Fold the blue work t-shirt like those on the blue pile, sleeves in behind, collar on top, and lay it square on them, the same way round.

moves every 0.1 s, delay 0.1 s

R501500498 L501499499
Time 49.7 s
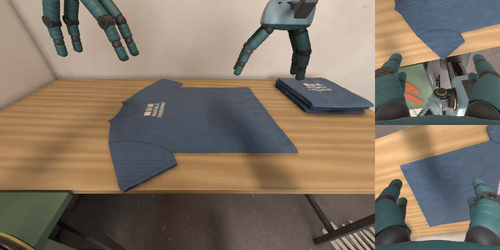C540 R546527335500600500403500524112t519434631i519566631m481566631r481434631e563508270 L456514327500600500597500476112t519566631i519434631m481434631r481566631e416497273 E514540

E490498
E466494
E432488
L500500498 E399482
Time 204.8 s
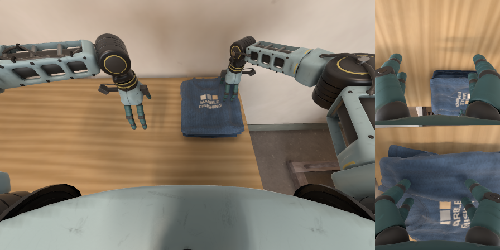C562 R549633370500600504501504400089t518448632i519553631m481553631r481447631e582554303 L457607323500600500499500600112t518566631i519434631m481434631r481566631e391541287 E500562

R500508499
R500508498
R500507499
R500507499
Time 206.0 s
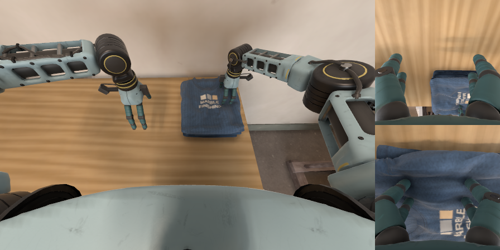C562 R549640371500600503501503400089t518448632i519553631m481553631r481447631e580558304 L457607323500600500499500600112t518566631i519434631m481434631r481566631e391541287 E500562

hold
Rm500501499
Rt500499500
hold
Rt499499500
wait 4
Rt500501501
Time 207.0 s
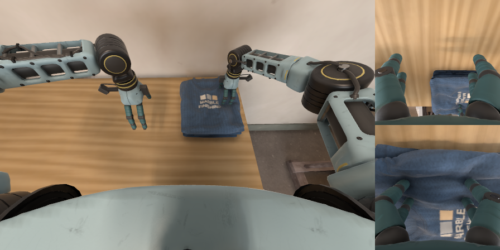C562 R549641371500600503501503400090t518447631i519553631m481553631r481447631e579559304 L457607323500600500499500600112t518566631i519434631m481434631r481566631e391541287 E500562

Rm500500501
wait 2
R500496499
R500493498t500500499
R500488498t500501500i500496501m500496501r500504501
R501485498t500505500i500490501m500490501r500510501
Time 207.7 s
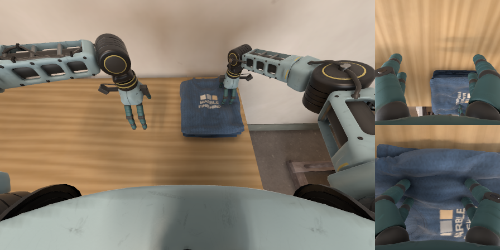C562 R549640371500600503501503400090t518447631i519553631m481553631r481447631e580558304 L457607323500600500499500600112t518566631i519434631m481434631r481566631e391541287 E500562

R501481499t500508501i500486501m500487501r500514501
R502478499t500505500i500492500m500492500r500509500
R502475498t500496500i500507499m500507499r500492499
R503473497499500500500t500492499i500512499m500511499r500488499
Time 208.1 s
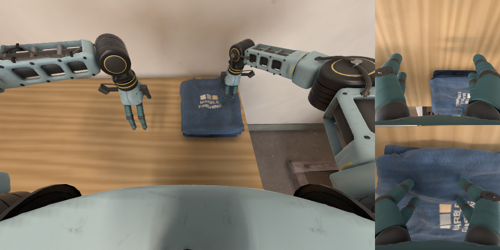C562 R549635370500600503501503400072t518454632i519542632m481543632r481458632e581556303 L457607323500600500499500600112t518566631i519434631m481434631r481566631e391541287 E500562

R505472495t500492499i500512499m500512499r500487499
R507471494t500495499i500508499m500508499r500492499
R509471492t500495500i500506500m500506500r500494500
R511471490t500495500i500506500m500506500r500494500
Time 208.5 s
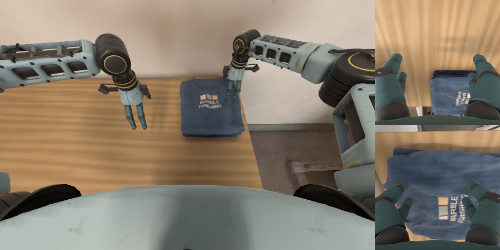C562 R551626369500600503501503400094t518445631i519555631m481555631r481445631e584552302 L457607323500600500499500600112t518566631i519434631m481434631r481566631e391541287 E500562

R514473486499500500500t500495500i500505500m500505500r500495500e518483491
R517474483t500495500i500506500m500505500r500494500
R522476478m500504500r500496500
R525477475t500495500i500505500m500505500r500495500
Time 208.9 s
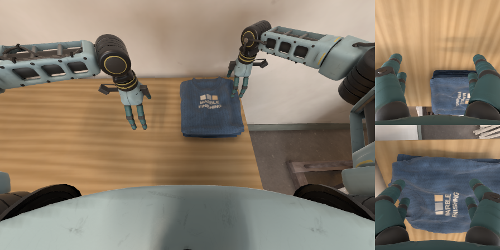C562 R555619366500600502501502400107t518438631i519561631m481561631r481438631e590547300 L457607323500600500499500600112t518566631i519434631m481434631r481566631e391541287 E500562

R529479470499500500500
R532482466i500503500m500503500r500497500
R535484462
R537486458498500500500
